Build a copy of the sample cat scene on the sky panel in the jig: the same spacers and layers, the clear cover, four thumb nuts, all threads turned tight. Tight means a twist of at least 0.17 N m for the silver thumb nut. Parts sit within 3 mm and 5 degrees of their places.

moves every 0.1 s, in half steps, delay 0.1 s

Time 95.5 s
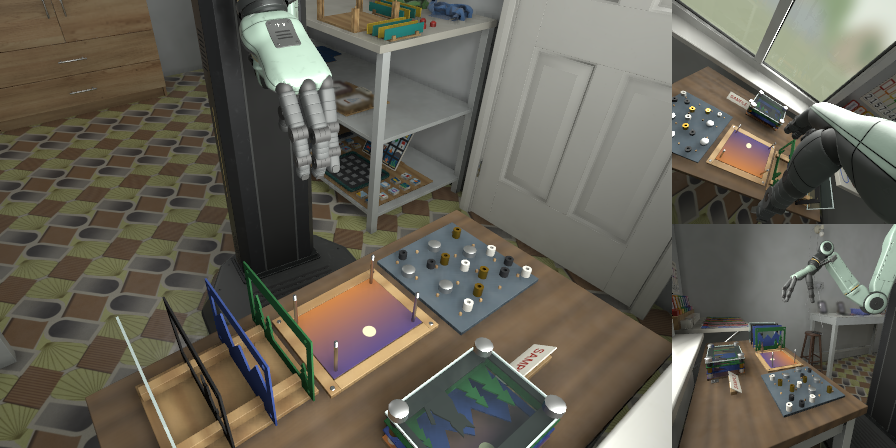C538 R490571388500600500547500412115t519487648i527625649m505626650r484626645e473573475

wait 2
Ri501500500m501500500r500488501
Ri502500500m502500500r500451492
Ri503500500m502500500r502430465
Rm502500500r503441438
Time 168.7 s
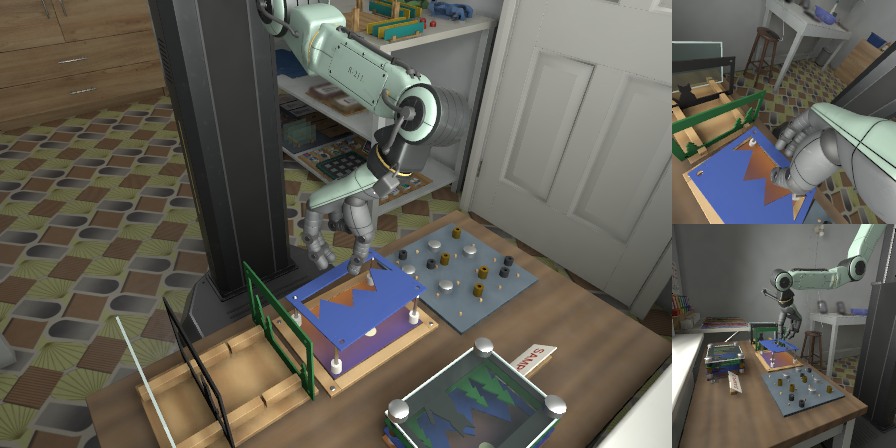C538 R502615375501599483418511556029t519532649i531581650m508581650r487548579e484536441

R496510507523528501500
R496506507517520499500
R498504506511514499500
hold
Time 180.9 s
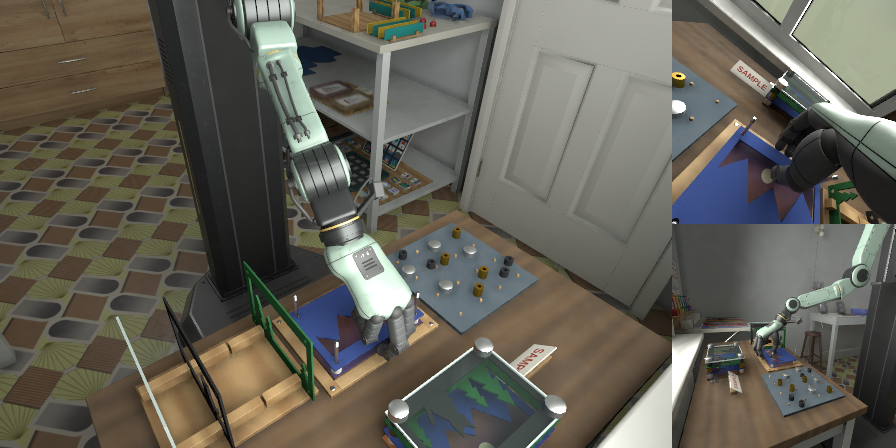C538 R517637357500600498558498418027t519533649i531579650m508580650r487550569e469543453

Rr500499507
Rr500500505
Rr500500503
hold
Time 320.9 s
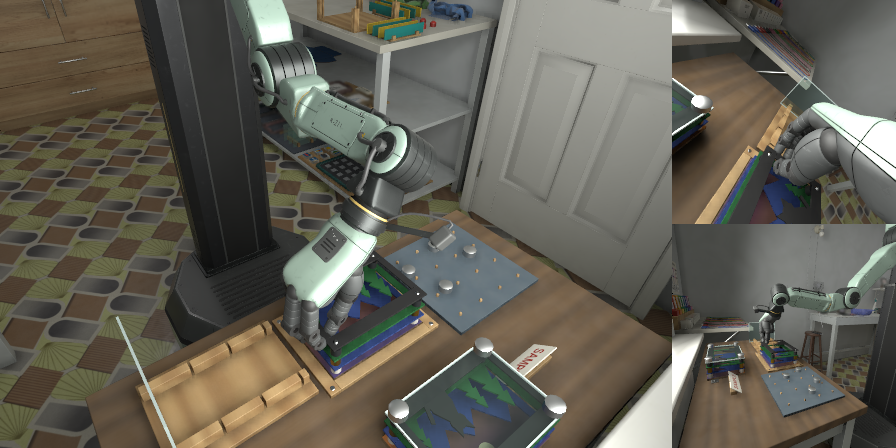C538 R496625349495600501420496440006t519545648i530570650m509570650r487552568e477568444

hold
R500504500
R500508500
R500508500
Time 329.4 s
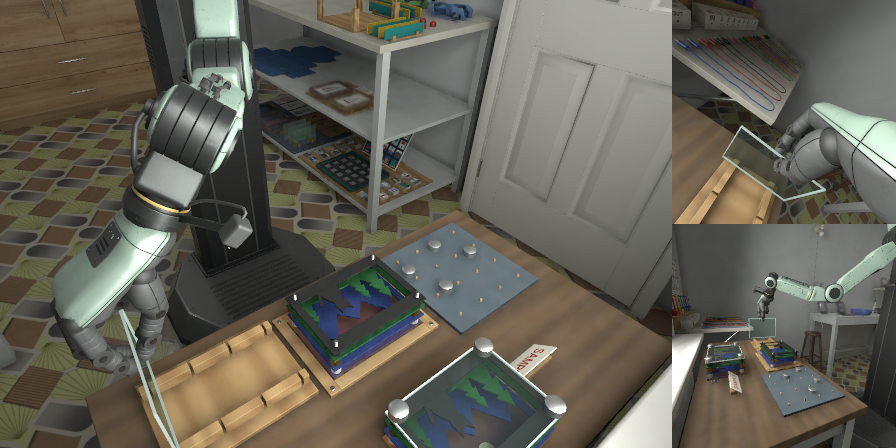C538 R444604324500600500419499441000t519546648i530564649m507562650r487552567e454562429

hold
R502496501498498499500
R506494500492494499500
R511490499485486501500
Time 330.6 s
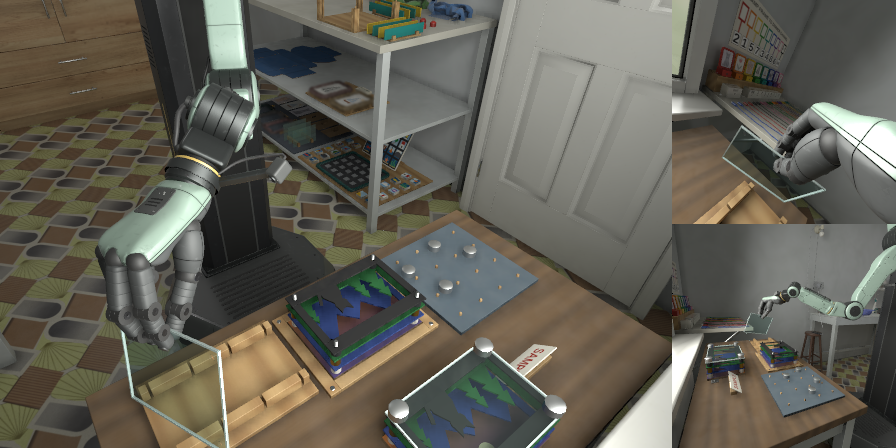C538 R454598328499589455452460422000t519546648i530564649m507562650r487552567e450584458

R537504542465466510500t501519493
R540508545465468510500
R543512550463468509500
R546516553463466509500
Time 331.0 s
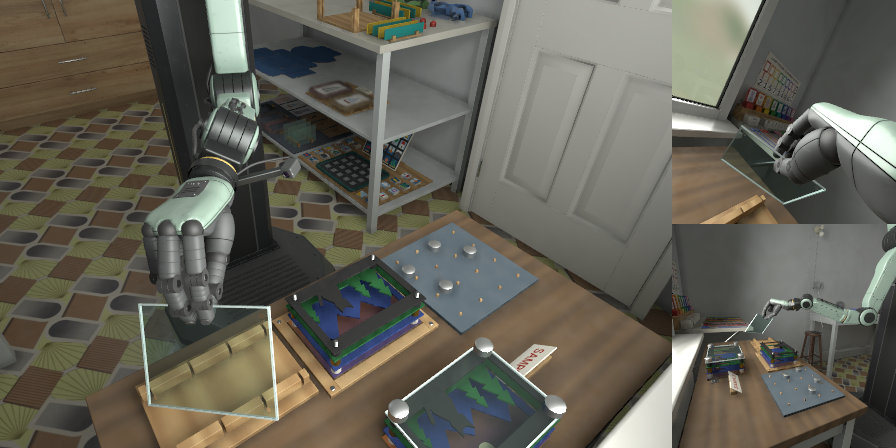C538 R463598337507575434476437426000t519546648i530564650m507562650r487552567e447591478

R545516555466468508500
R543516554467472506500
R543516550469474505500
R544520552470472503500
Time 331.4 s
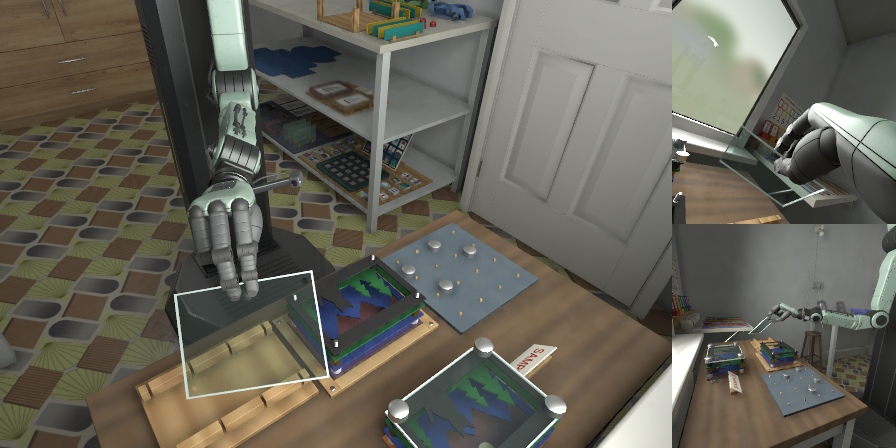C538 R473601348519556420496419442000t519546648i530564650m507562650r487552567e444594494

R546522557466472501500
R547524562466472500500
R547522562467472498500
R547528562468474496500
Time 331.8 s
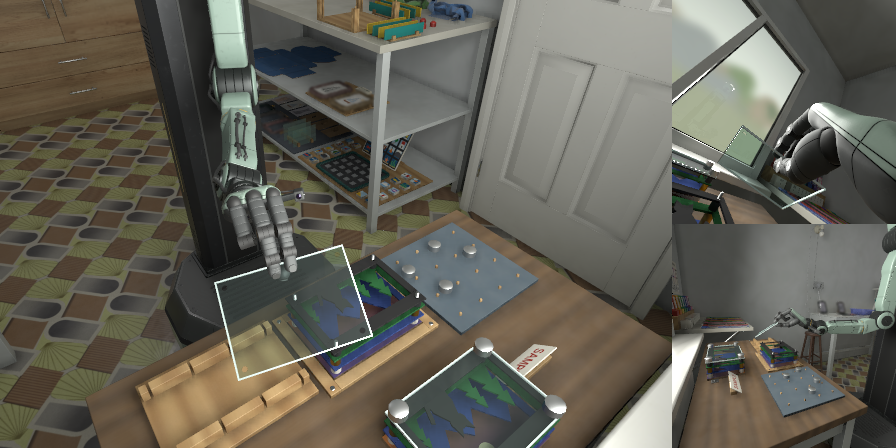C538 R484604361535536414507407464000t519547648i530564650m507562650r487552567e443595502

R545532561466474493500
R543534561467476491500
R541536555472478489500
R534538549478482489500
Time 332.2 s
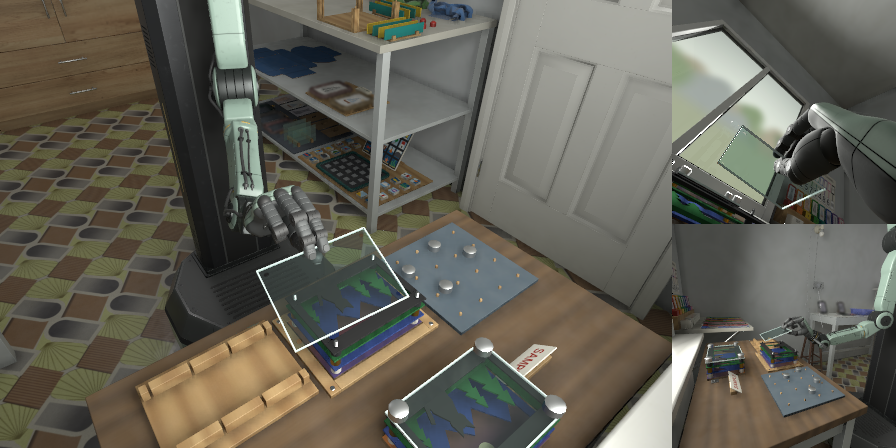C538 R494609375551512415506401490000t519547648i530564650m507562650r487552567e443595500

R523528533484486491500
R515518520492492493500
R508510507497496497500
R502504501
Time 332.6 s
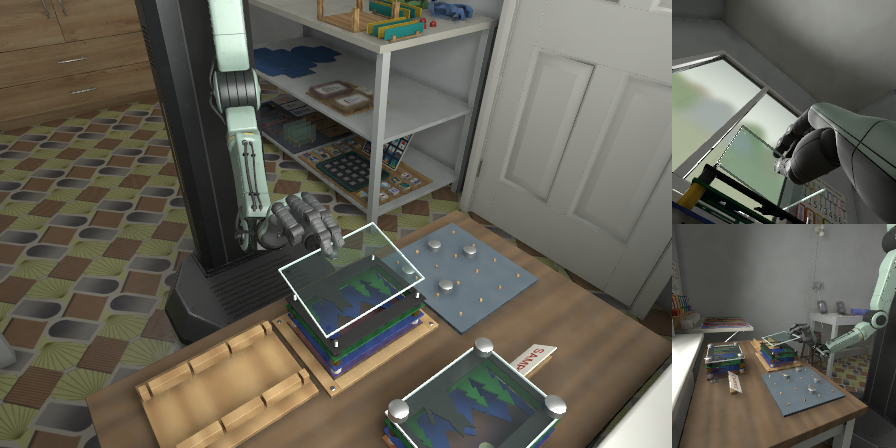C538 R499614382558500419500400500000t519547648i530564650m507562650r487552567e445594493

hold
hold
Rt500518493
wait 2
R503504499497498501500
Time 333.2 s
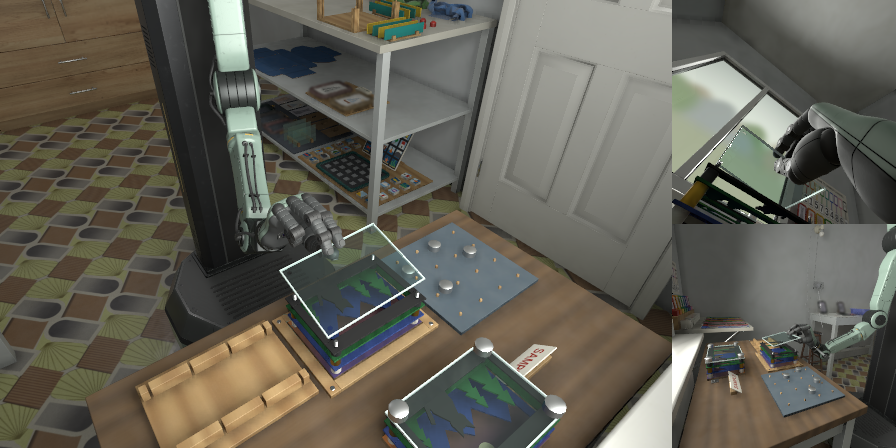C538 R499614381559500419500400500000t519547648i530564650m507562650r487552567e445594492

R503508497495498503500
R504514493495498503500
R506516494494498504500
R506514494494498504500
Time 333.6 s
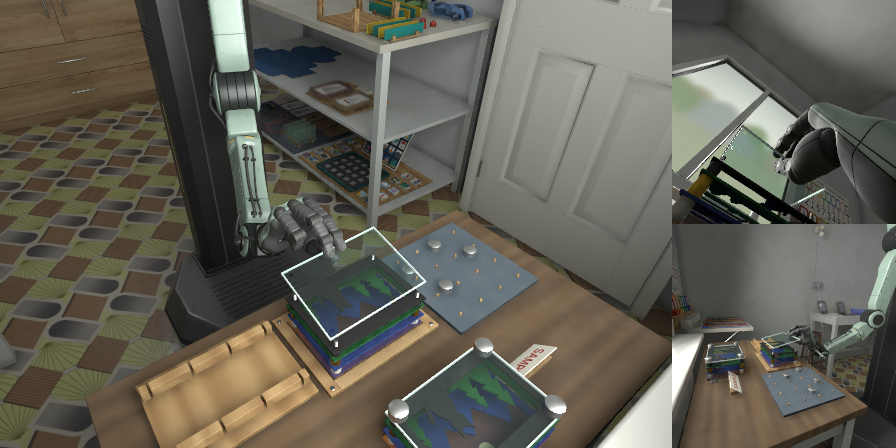C538 R499616381560499420502400503000t519547648i530564650m507562650r487552567e446593488

R506510496495498503500
hold
hold
hold
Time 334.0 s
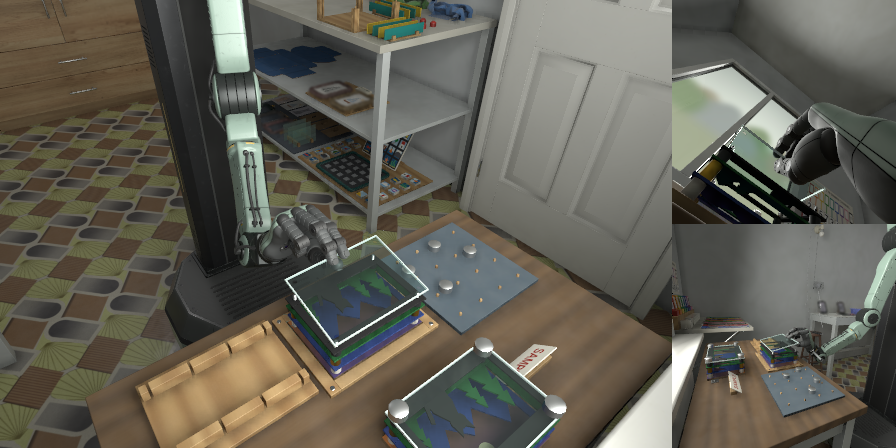C538 R500618380560497420504400506000t519547648i530564650m507562650r487552567e447592482

hold
hold
R500502500
R499506502498502499500
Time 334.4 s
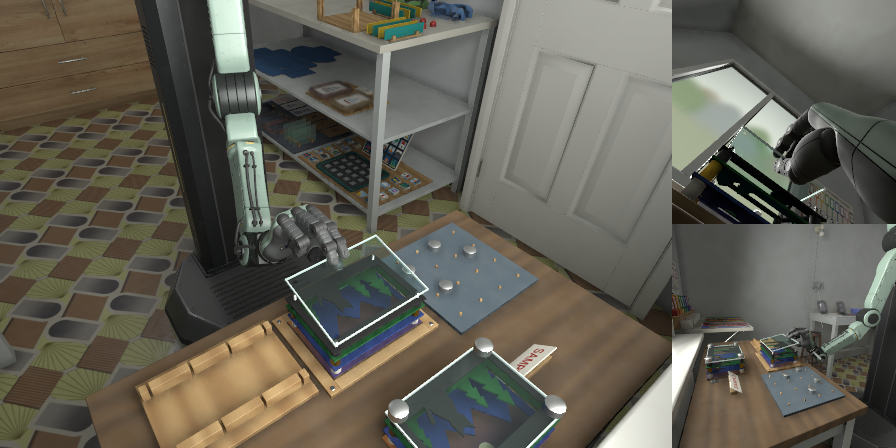C538 R500619380561498420504400506000t519547648i530564650m507562650r487552567e447592482

R497508501
R500510500
R500508500
R500508500
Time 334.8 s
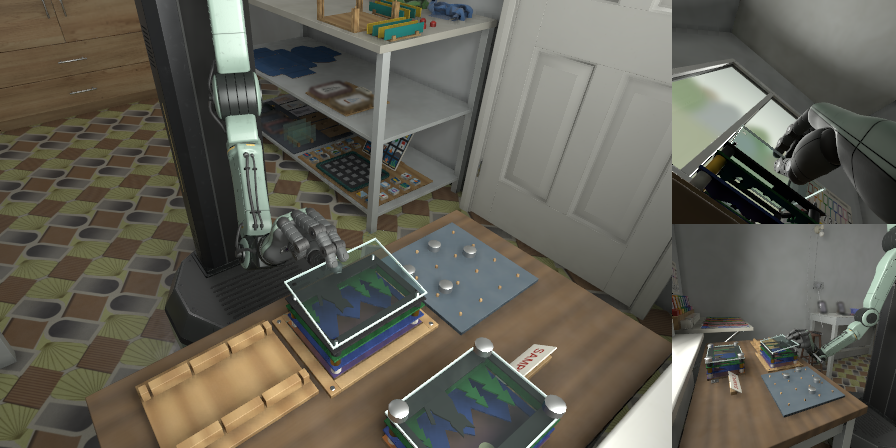C538 R500620380560497420504400507000t519547648i530564650m507562650r487552567e448592480

R498506499
R499504497
R501504498
R503502499503500503500
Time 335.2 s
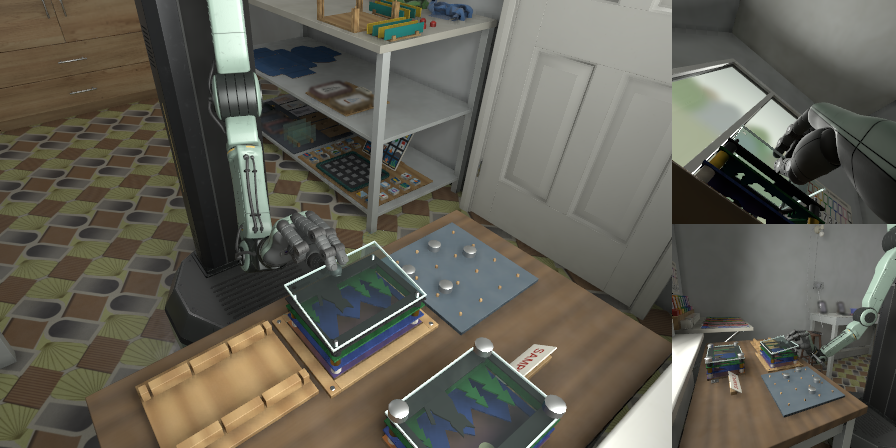C538 R500622380560497420504400507000t519547648i530564650m507562650r487552567e448591478

R504500499505500504500
R503498503505500504500
R501498504
R497498503504500501500
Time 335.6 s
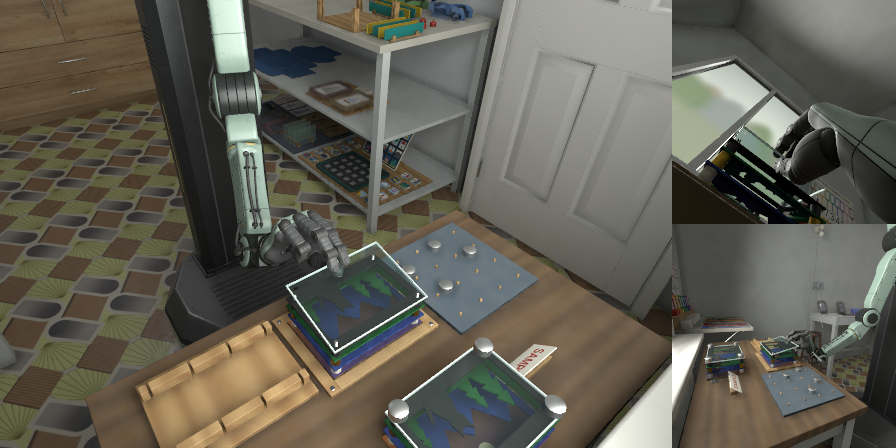C538 R501622380560501420506400504000t519547648i530564650m507562650r487552567e447592481

R498500499
hold
hold
hold
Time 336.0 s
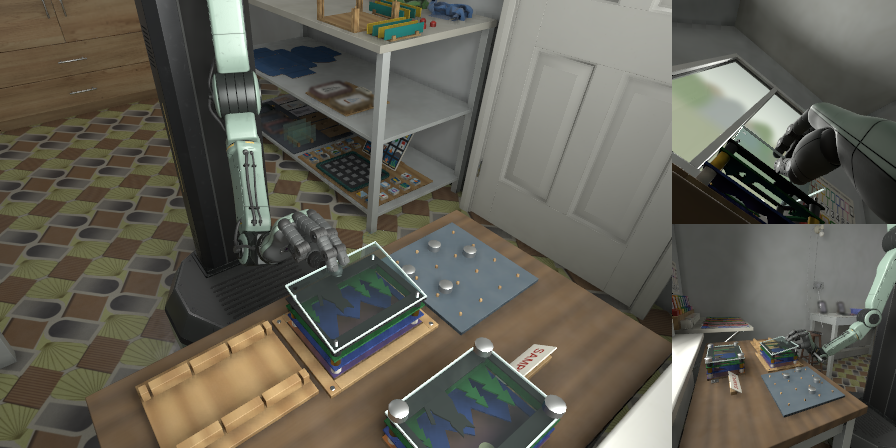C538 R500622380560502420507400502000t519547648i530564650m507562650r487552567e447593484

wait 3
Rt499517494i499491496m500489494
hold
R500500500498500499500t500509497i499495498m500494497
R500498500496500499500t500501500i499500500m499500500
R500496500496500499500t499500500i499501500m499501500
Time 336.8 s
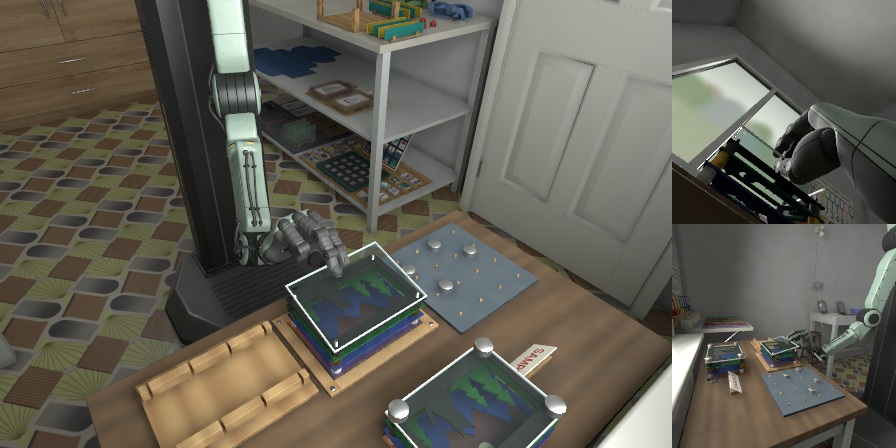C538 R500622380560501420506400503000t519546648i530564649m508562650r487552567e447592483

R500498500497500497500t500500499i500501500
R500498500495500496500t500500499i500501500m499501500
R500496500495500496500t500499500i500501500
R499498502t500497500i500503500m499503500
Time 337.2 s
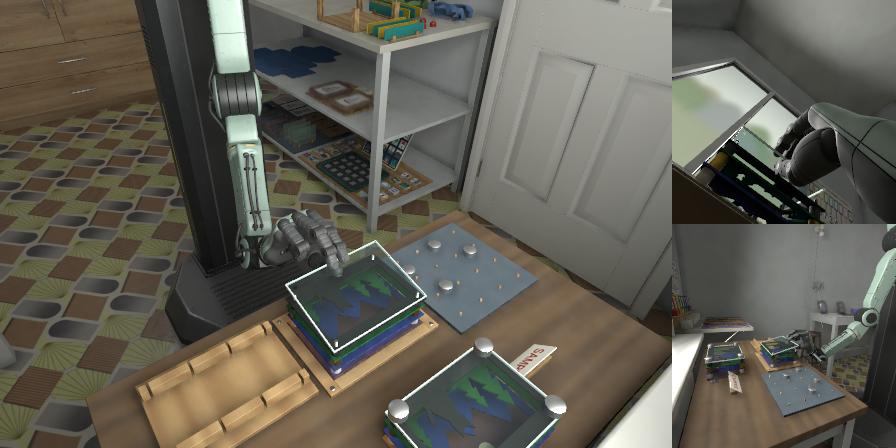C538 R500621380560497420504400506002t519544648i530566650m507564650r487552567e448592480

R496502505
R494504511t500498500
R492506512t500498500
R492508512
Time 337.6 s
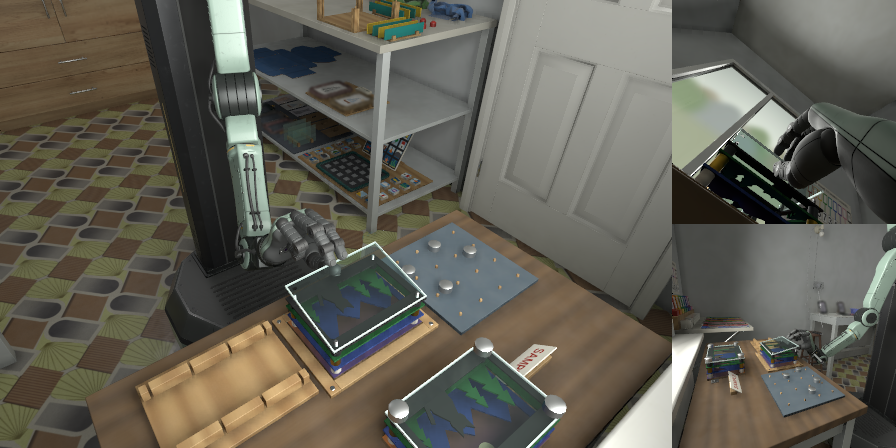C538 R499622382560497420504400507007t519542648i530569650m506567650r487552567e448592480

R495506509
R496506507m501500500
R494506506
R493506508
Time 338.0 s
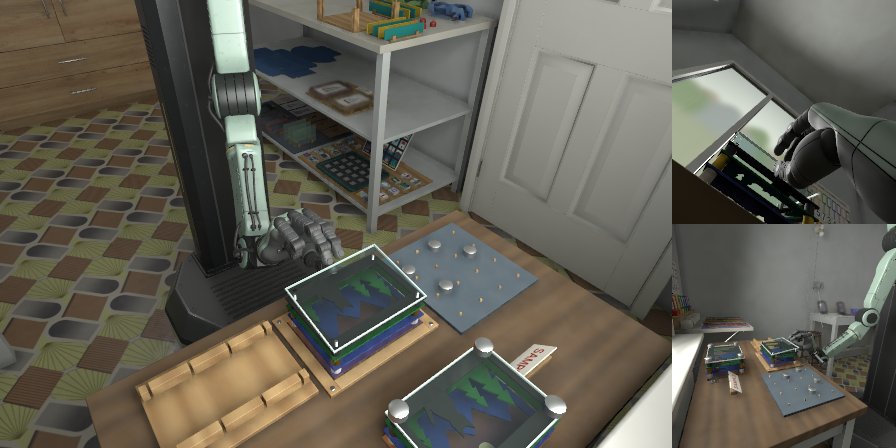C538 R498623383560496420503400507006t519543647i530569650m507567650r487552567e447592481

R496506507
R492506510
R486504517
R484492524t500501500i500501500m500502499r500499503
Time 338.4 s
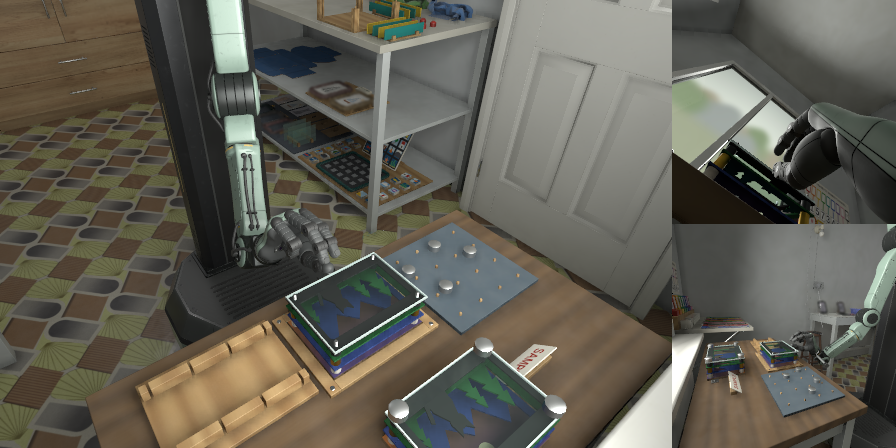C538 R496624386560497420503400507008t519541648i530569650m507567650r487552567e447592482

R483474526m500503499r500497507
R484466522i501501500r500497509
R489468515i501501500m501502500r500498507
R493480508t500500501r500500505
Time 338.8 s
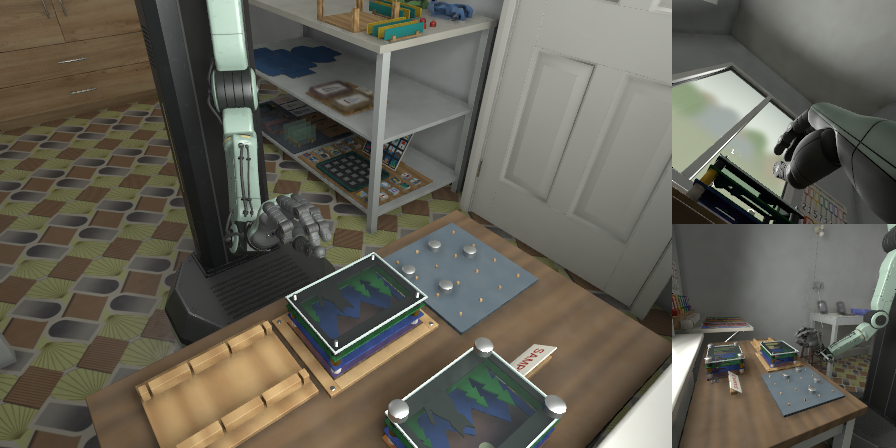C538 R493619391560497420504400506009t519542648i530570650m507570649r487548575e444594494

Rr500500503
R500498500
Rr500500501
hold
Rt501498500i500503501
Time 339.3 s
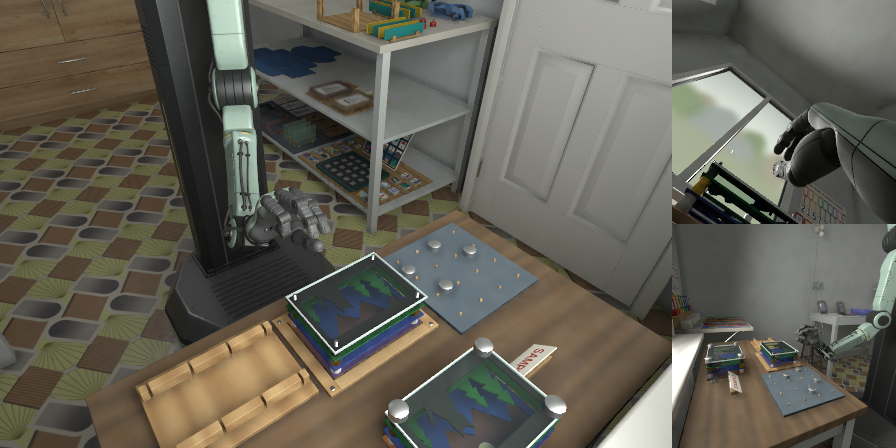C538 R492617391560497420504400507010t519542649i531570650m508571649r487548579e443594497

Rt500487503i499516504m499491492
Rt500468503i496535503m498480471
Rt500455500i492544499m499481452
Rt500460496i493537495m500494455
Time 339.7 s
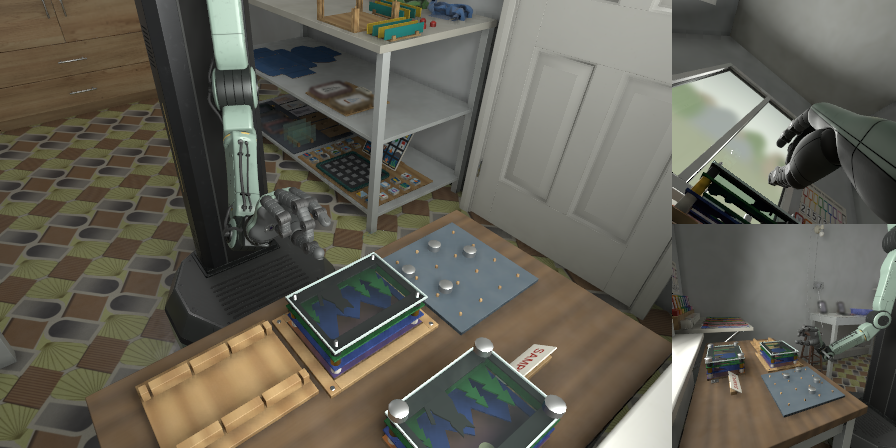C538 R492617391560497420503400507036t519520652i529597654m506554629r487548579e443594497

Rt501476495i493520495m502500474
Rm501501491
Rm501501495
hold
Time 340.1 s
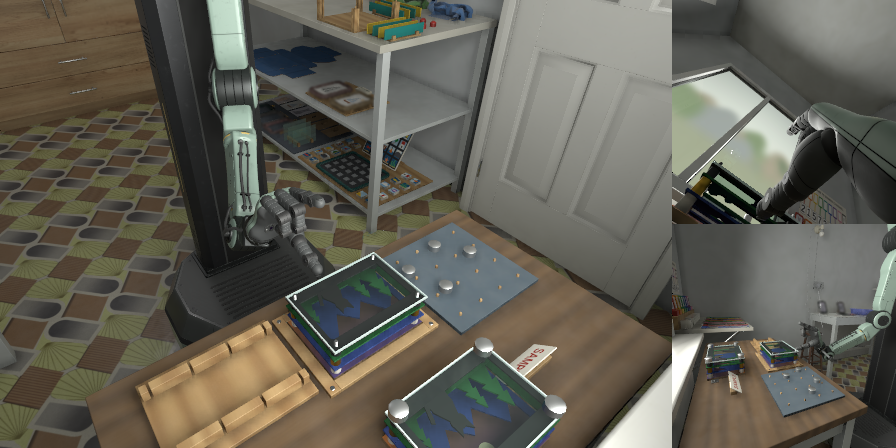C538 R492617391560497420503400507080t520488648i520625649m508551592r487548579e443594497

R503494499t499508501i499497501m500501498
R509482497504502501500t499511501i499494501
R521468492510506503500t500513501i500491501
R533454488516508503500t500511500i500490500
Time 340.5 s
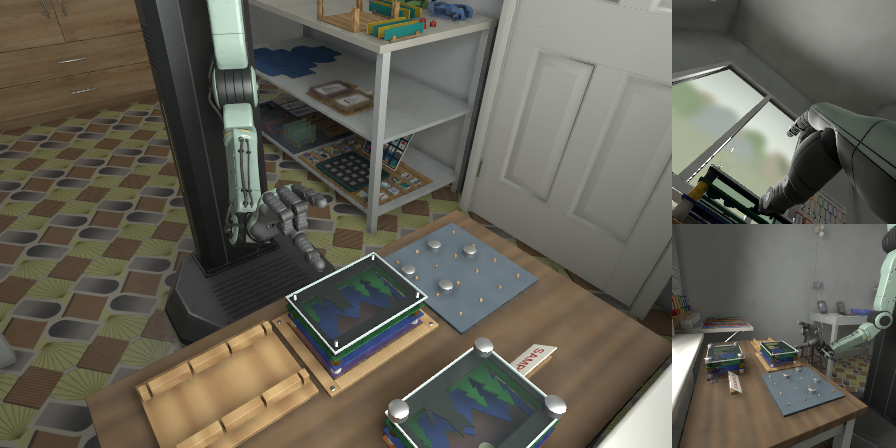C538 R494615390559499419504400504070t519497648i519620650m508552589r487548579e443595499

R542450487520508504500t500511500i500490500
R554456484525506508500t500510498i500490500
R561466482528504511500t500510493i500490500
R565476481529502514500t501511485i500490494
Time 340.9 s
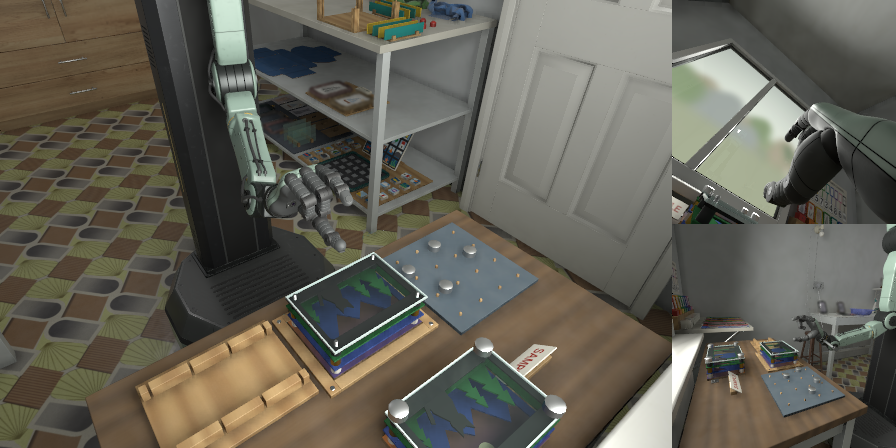C538 R504606387554516418509401487049t520511648i520606650m508552590r487548579e441595509

R568486484531502514500t502510483i501490488
R570494485532500517500t502507487i502490483
R571502488533498521500t501507494i502491487
R566508490532500523500t501506498i502491493
